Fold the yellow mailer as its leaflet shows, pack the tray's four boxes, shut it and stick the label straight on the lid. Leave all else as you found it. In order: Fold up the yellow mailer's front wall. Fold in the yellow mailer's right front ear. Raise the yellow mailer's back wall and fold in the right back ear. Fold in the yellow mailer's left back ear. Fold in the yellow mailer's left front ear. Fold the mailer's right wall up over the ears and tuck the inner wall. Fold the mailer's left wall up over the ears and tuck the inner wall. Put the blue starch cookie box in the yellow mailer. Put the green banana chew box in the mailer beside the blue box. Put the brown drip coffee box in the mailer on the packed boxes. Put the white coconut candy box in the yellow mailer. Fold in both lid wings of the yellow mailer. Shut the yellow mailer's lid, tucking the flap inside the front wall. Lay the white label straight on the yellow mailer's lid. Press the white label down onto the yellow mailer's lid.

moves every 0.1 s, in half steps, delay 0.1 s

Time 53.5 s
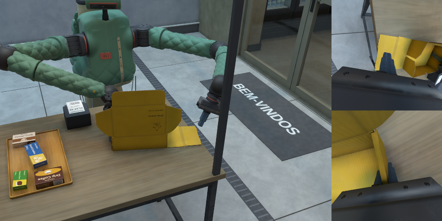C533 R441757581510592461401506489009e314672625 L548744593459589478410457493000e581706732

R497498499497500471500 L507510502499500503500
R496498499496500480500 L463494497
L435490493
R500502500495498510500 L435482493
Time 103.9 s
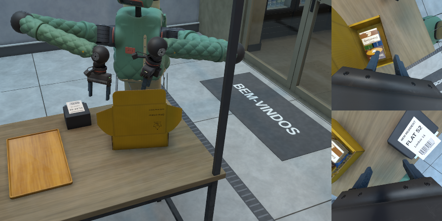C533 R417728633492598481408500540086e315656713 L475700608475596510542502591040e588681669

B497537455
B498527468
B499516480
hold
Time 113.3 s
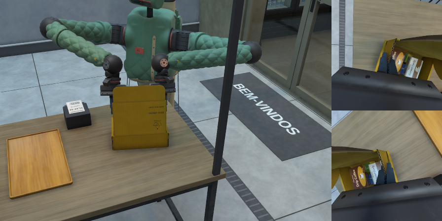C533 R445721584504586448400503498003e350660699 L500721591510586449403496475002e610677671

R491536532448498494500e445524526 L496534533446502490500
R493538530448496495500e451540518 L496536528448502489500
R494540527450496495500e452564509 L497538524449502491500
R495540523450498495500e458586499 L498538521451502490500
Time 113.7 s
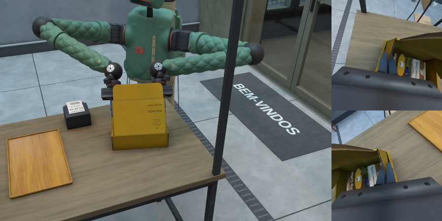C533 R443728590508560420400506494003e338666704 L500729597513560421402494479002e613681672

R495544518448498495500e458608494 L499540517448502489500
R496542514450496495500 L499540515450502489500
R497528511467498496500 L499526511466500492500
R498510507487498498500
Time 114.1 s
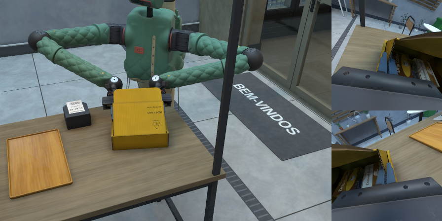C533 R443737592511530405401506490003e331686704 L499737600515529406402494483002e612688670

L499496503
hold
R499496503 L498496501
hold
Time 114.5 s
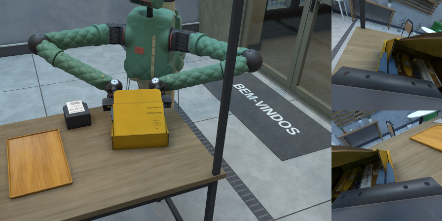C533 R443737593511530405401506490003e330686704 L499737600515529406402494483002e612689669

hold
hold
R498498501499500498520
hold
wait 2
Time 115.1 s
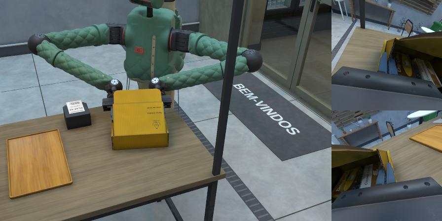C533 R443737593511529405401506490015e330687704 L499737600515529406402494483002e612689669

R499496504
R496488528500500500500
R491478564e479486521
R483466585507500502500e473464534
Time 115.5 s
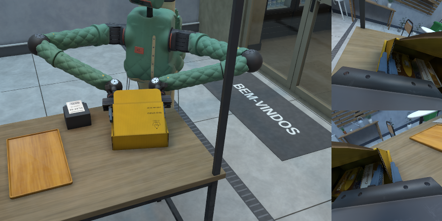C533 R442736596511530405401506490023e328685707 L499737600515529406402494483002e612689669

R477456591516500505500e468440546
R469448587530496509500
R464440585544494513528
R478432570550496511500
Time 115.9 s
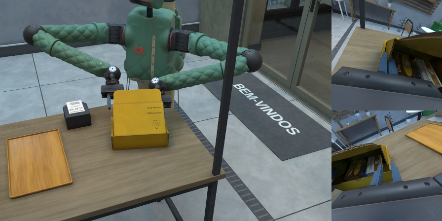C533 R437727614511544411401503489023e321668719 L499737600515530406402494483002e612689669

R502430554552498511500e515424522
R530428535556498510500e532466483
R557422520561498508500e561474449
R577426505561498508500
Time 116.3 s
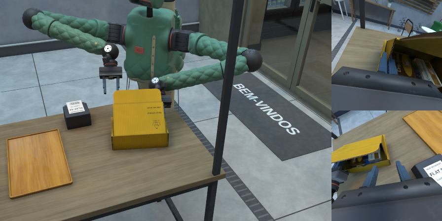C533 R439713624508575434401500488051e327655719 L499737600515530406402494483002e612689669

R585436496559500507500
R587456489550500505500
R583484478537500505500e608496424
R578506469528500504500e605510427
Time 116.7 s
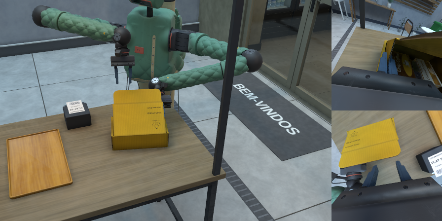C533 R457702622504594467401500487051e349649705 L499737600515529406402494483002e612688669

R575518466524500503500e602522430
R558532477520500502500e577530444
R530548497e537532465
R503542510e505528484
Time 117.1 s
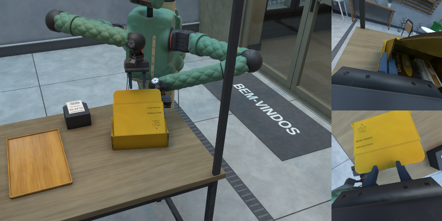C533 R471708616502599484401499487051e364652695 L499737600515529406402494483002e611688669

R495522510
R497504503
hold
hold
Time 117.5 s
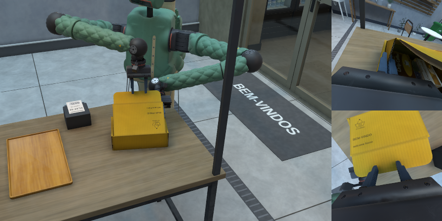C533 R471712617502599483401500487050e363653694 L499737600515529405402494483002e612689669

L501496502502500499520
hold
hold
hold
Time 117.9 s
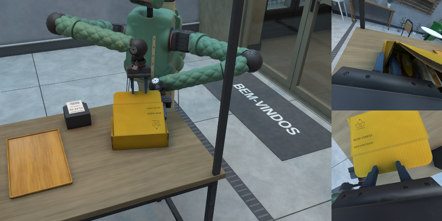C533 R471712617502599483401500487050e363653694 L500737600515529406402495483022e612688669

L494490521
L490480556e495494497
L496472575503502501500e509488508
L514466571511506501500
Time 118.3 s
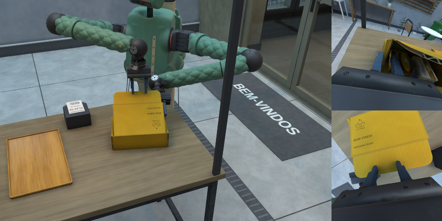C533 R471712617502599483401500487051e363653694 L499734609514530406402494484022e612687670

L545462549523512501500
L576460528536518501500
R499510509 L580462502545524503500e611496605
R496534520 L559462475552528505500e579490584
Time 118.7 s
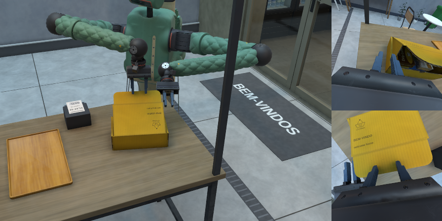C533 R471713618502599483401500487050e363654694 L512727615503551414400496494022e632685688

R491554526 L525464448559532507500e534488542
R491562526 L495468424563534507500e493502492
R494562521 L473474416564534509500e458498454
R495564518 L463480415566534509500e432488431
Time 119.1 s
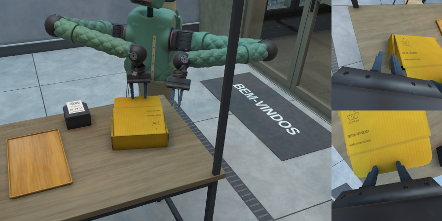C533 R470725622502599483401500487051e359658694 L513721600482582446402489515022e633683689

R497562516 L453482425557532509540
R498562513 L441492439543526509540
R499556509e505536484 L433502454530520507540
R501548502e506530486 L427510462525516507540
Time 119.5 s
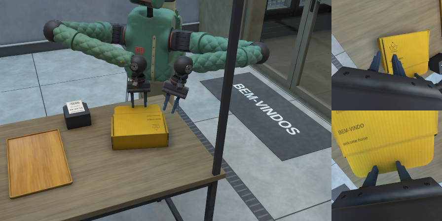C533 R470739624502599483401500487050e358664692 L502720586470593481407475527052e618681675

R500532500 L420516467523514505540
L418520467521514506540
L414520468523514507527e398522436
R498504501 L416520468523514507500e393522440
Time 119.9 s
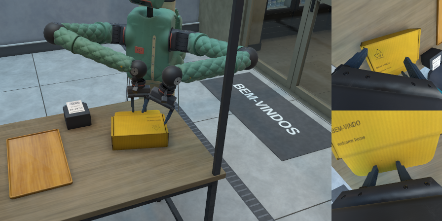C533 R470743624502598482401500487050e359665691 L485724579464593501412466532110e599684662

L424522472521514506500
L435528481516512505500
R499502503 L456540493509508503500
L477550507
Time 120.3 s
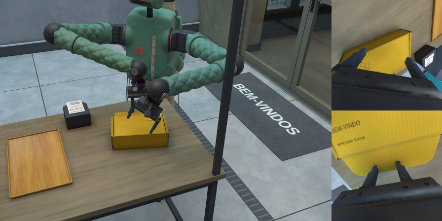C533 R470743624502598483401500487050e359665691 L472731574461591516416458535110e584689654

L492544513500500500500e486526490
L499522511
L497502505500500500500
hold
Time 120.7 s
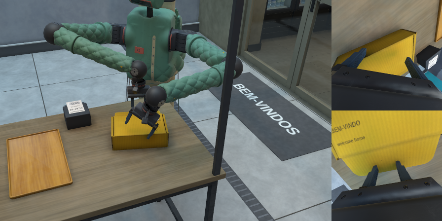C533 R470743624502598483401500487050e359665691 L471737575461591516416458535110e584691654

hold
R498510501
R498520501
R497532503
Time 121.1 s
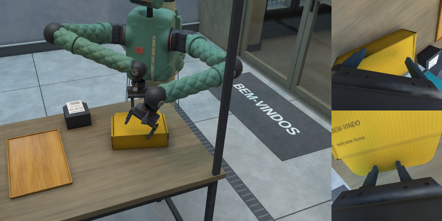C533 R470744623502598482401500487050e359666691 L471737575462591516416458535110e584691654

R497542505
R497554505498500501500
R497560505494500500500e506536486
R498548501e507530487
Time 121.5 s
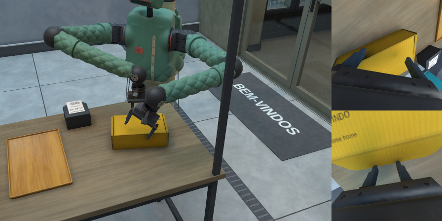C533 R470753624503598480401500487051e358671690 L470737575461591516416458535110e584691654

R498524494e511520488
R500496487
R500482485
R501472483
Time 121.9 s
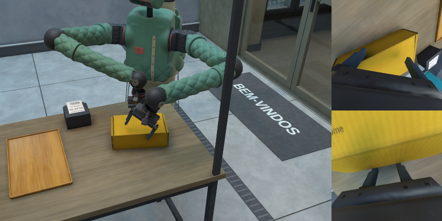C533 R470756622503598480401500487051e359672689 L471737575461591516416458535110e584691654

R500466481 L498492507
R500456481
R501450483
R501448485e514490498
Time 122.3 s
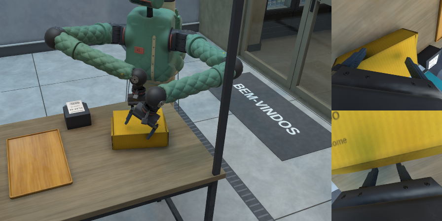C533 R470749619503598480401500487051e360669689 L471737575461591516416458535110e584691654

R501452485e514490498
R502454487e513494496
R501454485e513498494
R501462483e515500493
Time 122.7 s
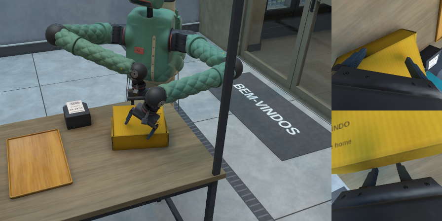C533 R471741616502598480401500487051e362665690 L471737575461591516416458535110e584691654

R501472483
R500486485
R500494487
hold
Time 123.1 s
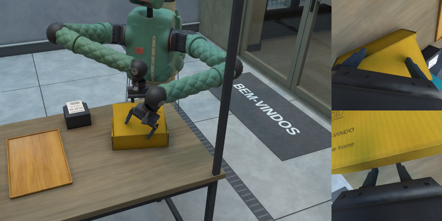C533 R471738613502598480401500487051e363665689 L471737575461591516416458535110e584691654

hold
hold
L499504503
L499512498
L499520498
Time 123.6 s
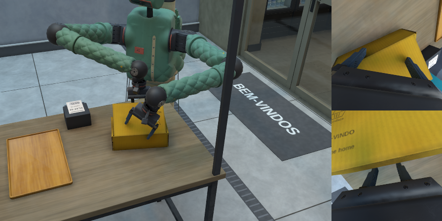C533 R471738613502598480401500487051e363665689 L471737575461590516417457535110e584692654

L500526500
R499494503 L501530502
R496492508 L501532502
R493484513 L499530503
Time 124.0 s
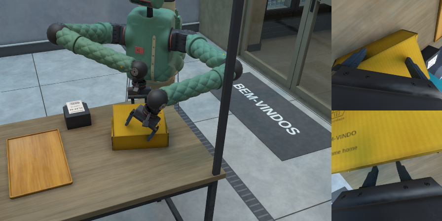C533 R471738614502598480401500487051e363665689 L471740574459589517417455534110e584694654

R489478518 L497528505
R488476523 L497534505
R486478523 L497526503e483508493
R488478523 L499520503
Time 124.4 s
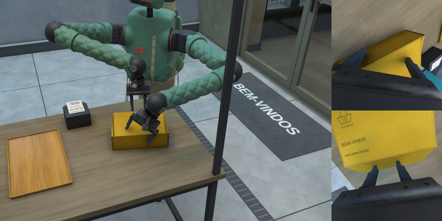C533 R469735617503598480401500487051e360663692 L471745574460590517417457535110e584696654

R488480523 L499514503
R492486515 L499514503
hold
hold
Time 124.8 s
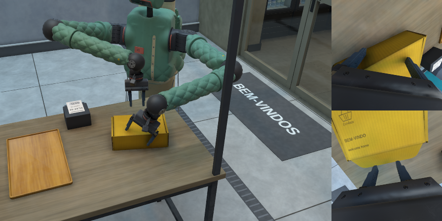C533 R468732620502598480401500487051e357661693 L471746574459590517417456535110e584696654

hold
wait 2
L501512502498498494500
R500496500
hold
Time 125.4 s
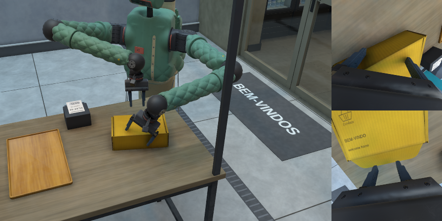C533 R468732620502598480401500487051e358662693 L471746574459590517417456535110e584696654

hold
hold
R506534513502498499500e510522486
R513566521506498500500e514536479
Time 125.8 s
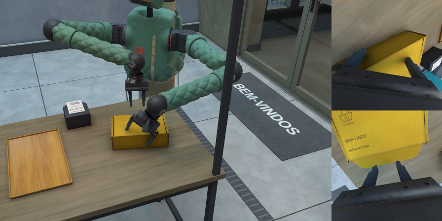C533 R468734621503598480401500487051e358662693 L471746574459590517417456535110e584696654

R510576518
R502558508
R500544506
R498532507
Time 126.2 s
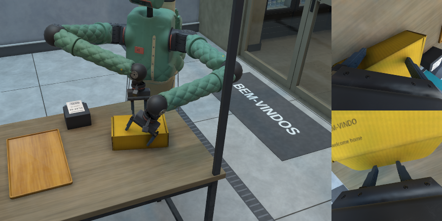C533 R470748623503598483401500486051e359669690 L471746574459590517417455535110e584696654

R497540505496500499500
R499552503493500498500e505532488 L499508503
R499538498 L499492504
R499522492 L501474508
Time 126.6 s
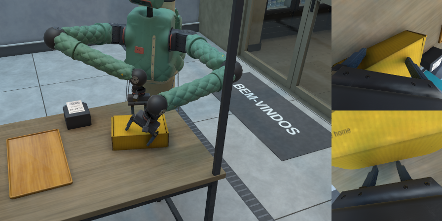C533 R470757623503598480401500486051e359672689 L471746575459590517417456535110e584696654

R501496489 L499454509
R501480489498500501500 L498444507
R500470487 L498460507
R501468485
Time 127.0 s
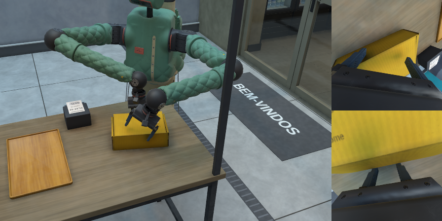C533 R470755620503598479401500486051e360672689 L471738575461591516416458535110e584692654

R501462485
R501456485e513492496
R501452485e512488498
R502454487
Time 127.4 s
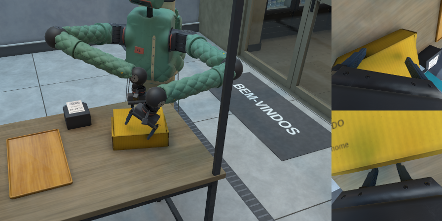C533 R471747617503598479401500486050e361668689 L471738575461591516416458535110e584692654

R501456489
R501458489
R500464485
R501476485
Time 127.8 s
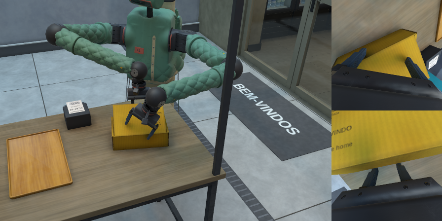C533 R471739614503598480401500486051e362665690 L471738575461591516416458535110e584692654

R501488485
R501496489
R498498494
hold
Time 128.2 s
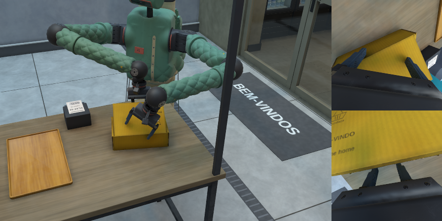C533 R472738612503598480401500486051e363666689 L471737575461590516416457534110e584692654

hold
R498496501 L499508504e486506494
L501516504499500498500
L501522504
L501530504
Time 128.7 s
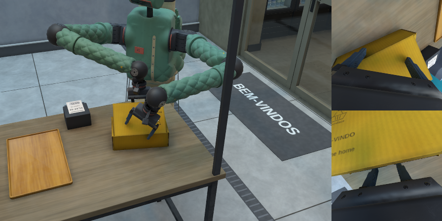C533 R472738612503598480401500486051e363666689 L471737575460590516416457534110e585692654

L501532502
L501532502
L499520503
hold
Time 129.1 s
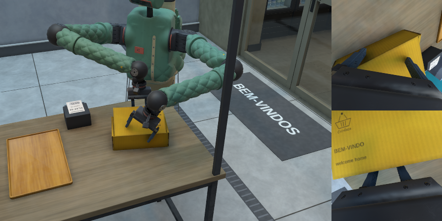C533 R472738612503598480401500486051e364666689 L471742575460590516416457534110e585694654

hold
hold
R498498507 L498506507
R496496514 L498508507
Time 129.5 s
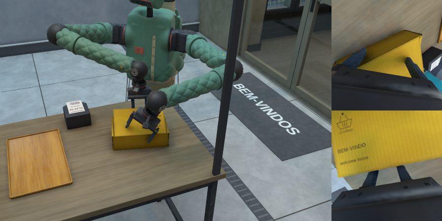C533 R472738612503598480401500486051e363666689 L471742575460590516416457534110e585694654

R491490519 L498512507
R488484521e491498505 L498516507
R488480523e492494507 L498518507
R489478525 L499520504
